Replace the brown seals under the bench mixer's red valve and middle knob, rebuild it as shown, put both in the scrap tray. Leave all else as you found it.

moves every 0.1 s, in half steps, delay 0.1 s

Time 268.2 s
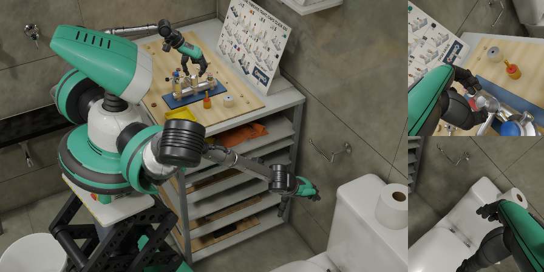C542 R556778484500600501578499563096t515488623i521606624m504606625r487607622l472604602e479676443 L477773654500600501400500507036t515478625i524428625m507428626r490460566l478461559e371725641

L500524500
hold
hold
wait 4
L500500502
hold
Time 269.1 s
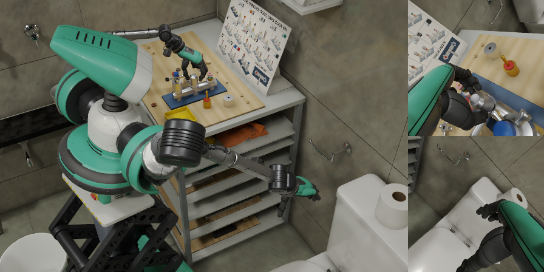C542 R556777484500600501578499563096t515488623i521606624m504606625r487607622l472604602e479676443 L477777654500600501400500507036t515479625i524428625m507428626r490460566l478461559e371727641

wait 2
Lt500493500i500505500m500506500
hold
Lt500498500i500505500m500506500
L502500500500502500500i500505500m500506500
L502500500i500505500m500501499
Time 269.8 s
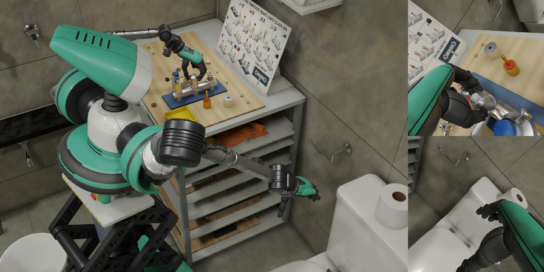C542 R556777484500600501578499563096t515488623i521606624m504606625r487607622l472604602e479676443 L477777654500600501400500507029t515476625i524432625m507433626r490460566l478461559e371727641

Li500503500
Lt501481495i499506498m499508497r500500499l501500499
Lt503468489i498512495m499515494r500500497l501500497
Lt503468489i498513495
L500498500500506500500t502470490r500500497l501500497e502492500
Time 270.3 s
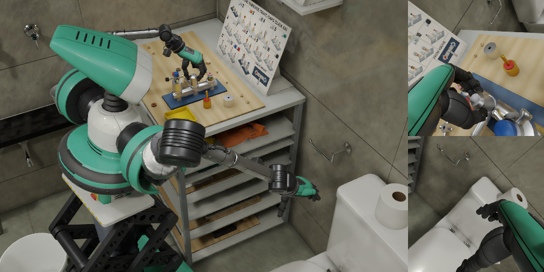C542 R556777484500600501578499563096t515488623i521606624m504606625r487607622l472604602e479676443 L477777654500600501400500508025t515475624i524435625m506436625r490459565l479461558e372727641

L500498498500528500500r500500497
L500498498500550500500l500500498
L500500496500560500500t500467488i498516495m499515494r500500497l500500498
L500500494500560500500t498464486i498518494m500516493l500500498
L499498492500548502500t499461483i497521492m500517492r500499497l500499498
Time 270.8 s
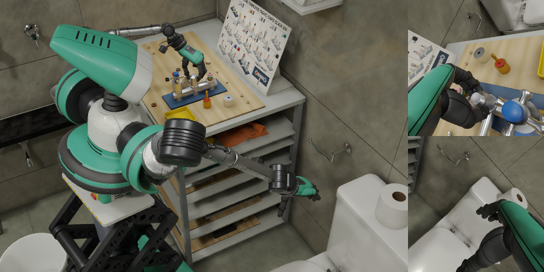C542 R556778484500600501578500563096t515488623i521606624m504606625r487607622l472604602e479675443 L477777654500600502407500538024t519474625i524434625m505438625r490460560l479461554e376727642

L497498492500532502500m500515492l500499498
L498496496500498500500t497461483m500514493
Lr499499499l500499499
hold
Lt495462483m499515492r500499499l500499499
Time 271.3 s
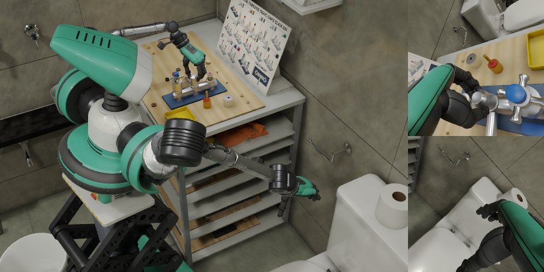C542 R556778484500600501578500563096t515488623i521606624m504606625r487607622l472604602e479675443 L478777655501600502415500552023t520474624i522433625m506439625r490459557l479459552e380728643

hold
hold
L500498496500508500500
L500498496500518500500
L498498494500524502500t495462483i499522492r499499499
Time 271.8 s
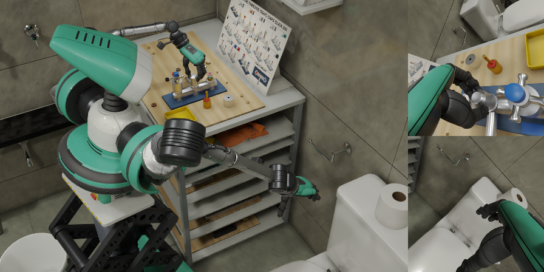C542 R556777484500600501578500563096t515488623i521606624m504606625r487607622l472604602e479675443 L478777655501600502417500555023t519474624i522433625m504440624r490458556l478458551e380728643

L497498492500524502500
L497498492500518500500t493463484i499523492
Lt501466485i497524491m501511494
Lt515476489i497521493m500510496
Li497520493
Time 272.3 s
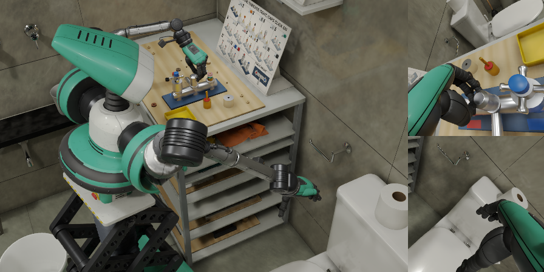C542 R557778484500600500578500563096t515488623i521606624m504606625r487607622l472604602e479675443 L479777654502600501425500566000t502457618i523437625m505447621r489457556l478458551e384728643

L488496493
L488486493t515481493i498517494m501507497r500500501l500500501
L486468493t513495500i499509497m502499500r500501504l501501503
L485454491t512509504i500501499m502491502r501502509l501502507
L485450491502500502500t512514505i500499500m501489503r500501505l500502504
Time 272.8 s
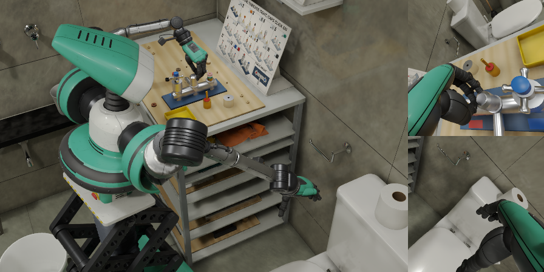C542 R557778485500600500578500563096t515488623i521606624m504606625r487607622l472604602e479676443 L479774654501600501425500566001t505457620i523437625m505445623r490458559l478459553e384728643

L490470497t510515504
L500490502t503507502r500500502l500500502
Lt500501500e502492500
hold
Lt499499500r500500502l501500501
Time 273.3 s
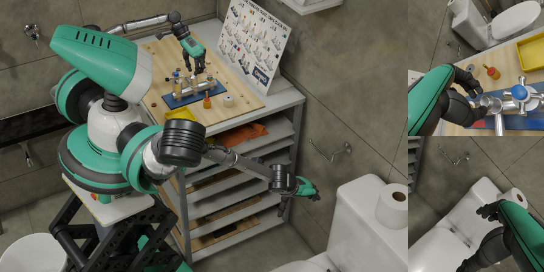C542 R556778484500600501578500563096t515488623i521606624m504606625r487607622l472604602e479676443 L477769654500600502425499566021t516471624i524436626m506436625r490459565l478460558e384726643

Lr500501501
Lr500501501l500500501
Lt500504500i500496500m500496500
L500500500498500500500t500508500i500492500m500492500
L500498500496500500500
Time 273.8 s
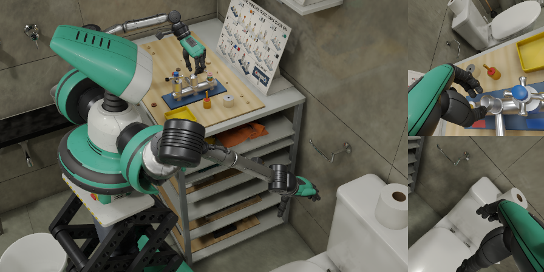C542 R556778484500600501578499563096t515488623i521606624m504606625r487607622l472604602e479676443 L477768654501600502425499566025t515473624i524433626m506433625r490460566l478460559e384725643

hold
L500500500
hold
L498504500
L496518494
L495530492
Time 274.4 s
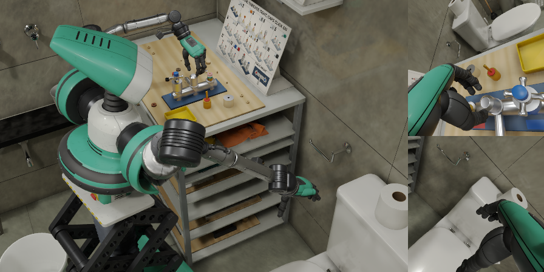C542 R556778484500600501578500563096t515488623i521606624m504606625r487607622l472604602e479676443 L477769654500600500425500566036t515478624i524428626m506428625r490460566l478460559e384726643

L496536494
L498532498
L500520500
hold
hold
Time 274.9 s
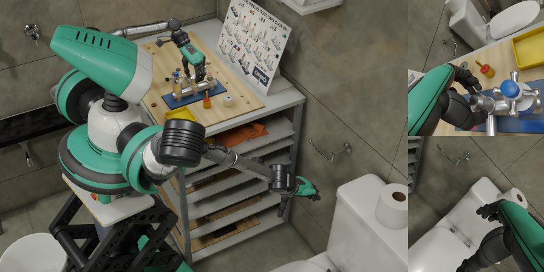C542 R556778484500600501578500563096t515488623i521606624m504606625r487607622l472604602e479676443 L477777653500600500425500566036t515479624i524428626m506428625r490460566l478460559e383728643

Lt500498500i500502500m500501500
Lt500494500i500506500m500505500
Li500506500m500505500
Lt500499500i500506500m500505500
L500500498500502500500i500506500m500505500
Li500506500m500501500
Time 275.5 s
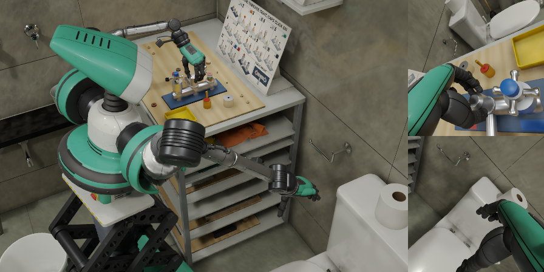C542 R556777484500600501578499563096t515488623i521606624m504606625r487607622l472604602e479676443 L477777653500600500425500566029t515477625i524434626m506433626r490460566l478460559e383728643

L500500500t500491498i500504498m500503498
Lt502475493i498509496m500509496r500500498l501500498
Lt503468489i498512495m500513494r500500497
L500498500500502500500t503471490r500500497l501500497
L502498500500512500500t502472491i498513496r500500497
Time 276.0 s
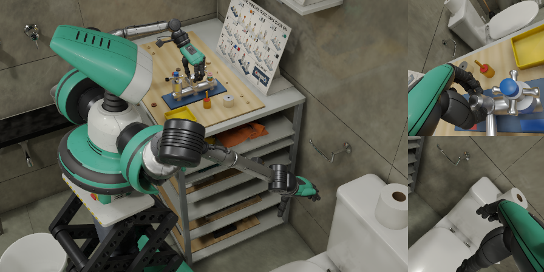C542 R556777484500600501578499563096t515488623i521606624m504606625r487607622l472604602e479676443 L476777653500600500426500567024t516475624i524437625m506434625r490460564l479460558e383728643

L502498500500524500500r500500497l500500498
L500498500500528500500t501471490m499514495r500500497l500500498
L500498498500530500500t501467487i497515494m499515493r500500497l500499498
L500498498500530500500t500464485i497517493m499517493r500499497l500499498
L500498498500530500500t499463484i497518493m500517492l500499498e534494500
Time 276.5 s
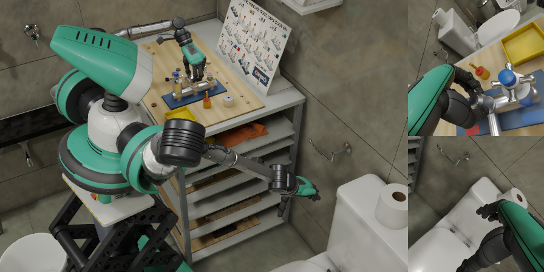C542 R556777484500600501578500563096t515488623i521606624m504606625r487607622l472604602e479676443 L476777653500600500440500580023t519474624i524437625m506435625r490460560l479460554e388729644

L500498498500530500500t497463484r500499498l500499498
L498498498500528500500t495463484l500499498
L498498498500522502500
L498498498500516502500t492464484r499499499
L498498500500496498500t490464484
